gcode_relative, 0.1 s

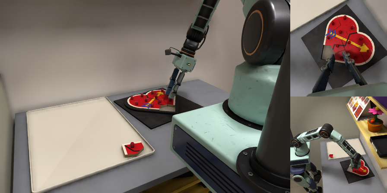R 556 -158 850, 8 33 -94, 97 -22 0, 32. Base. Camera -178 370 1227, 80 -43 -41, -47 -88 2

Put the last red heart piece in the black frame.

G91 G1 X-13.5 Y18.6 Z8.6 A0.0 B-0.1 C2.0 S32.5
